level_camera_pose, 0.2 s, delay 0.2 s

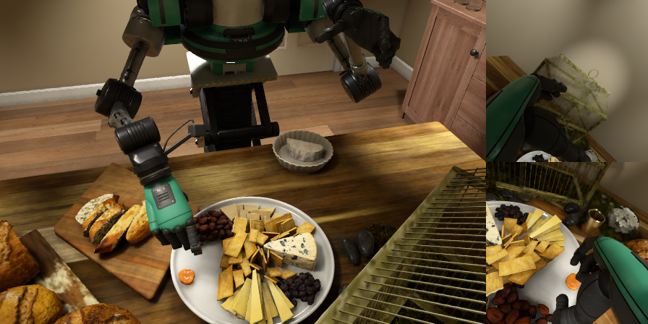R -93 560 461, 25 97 8, 31 0 -95, 30, tips 16 16 107, 16 78 108, 6 44 74, -10 40 66, -21 39 59. L 192 247 638, -55 13 -82, -82 7 56, 96, tips 15 12 123, 21 -106 124, 4 -106 125, -13 -107 122, -28 -104 102. Camera 653, 0 63 78, 100 0 0
R477640365525597508531500405030t500500500i500500500m500500500r500500500l500500500 L548562409445513418418507556096t500500500i500500500m500500500r500500500l500500500

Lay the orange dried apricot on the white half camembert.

R470644356521598508536500407030r499500500
